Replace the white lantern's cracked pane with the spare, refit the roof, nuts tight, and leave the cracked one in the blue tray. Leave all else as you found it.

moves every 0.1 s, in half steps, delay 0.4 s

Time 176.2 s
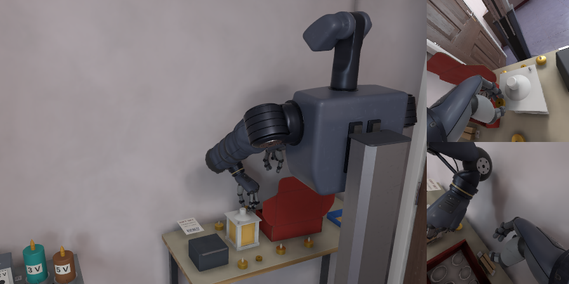C520 R565679654500600500428500570030t515525625i524569626m506569625r490540566l479539560e661611631 L535710628500600500422500563016t515469624i524439626m506437625r490457556l478458551e505637574

L501496502500458500500t500502500i500498500m500498500
L500490500500418500500t500503500i500497500m500497500
L499488498500398500500t500504500i500497500m500496500
L501488497500394500500i500497500e434530405
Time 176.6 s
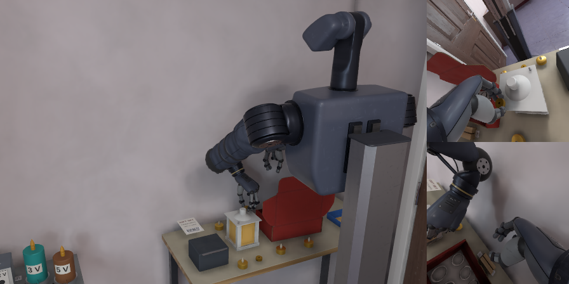C520 R565679654500600500428500570030t515525625i524569626m506569625r490540566l479539560e661611631 L535710628500600500421500561018t515470625i524438626m506436626r490457556l478458551e505637574

L502492499500394500500t500501500i500497500r500501501l500500501
L502496499502396499500r500502504l501502503
L503500498502400499500l500501503e493544413
L503500498502402499500r500501506l500502505e522556418
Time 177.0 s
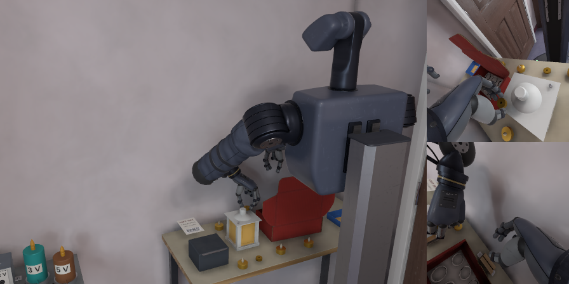C520 R564679654500600500428500570030t515525625i524569626m506569625r490540566l479539560e661611631 L535708628499600500400499497026t515474625i524434626m506432626r490457556l478458551e491644557

L502504499501400502500r500501505l500501503
L502506499501398502500r500501504l500500503e559558441
L503510501501398502500l501500502
L502516499501396502500r500500502l501501502
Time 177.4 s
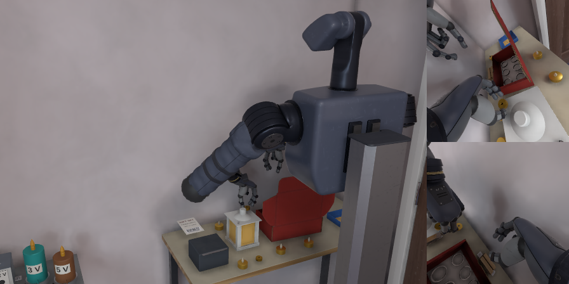C520 R565679654500600500428500570030t515525625i524569626m506569625r490540566l479539560e661611631 L535707628500600499429500429027t515474625i524432626m506432626r490459560l478460555e489652539

L502514499501412502500l500500501
L502508499499452503500l500500501
hold
hold
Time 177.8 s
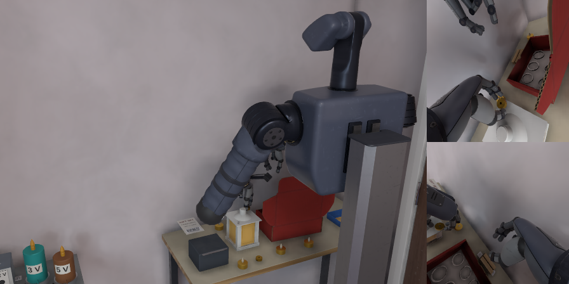C520 R565679654500600500428500570030t515525625i524569626m506569625r490540566l479539560e661611631 L535709628501600500498500400027t515474625i524432626m506432626r490460565l479461558e505664529

hold
hold
L499500498t500496500i499506500m500504500
Lt500494500i499507500m500506500
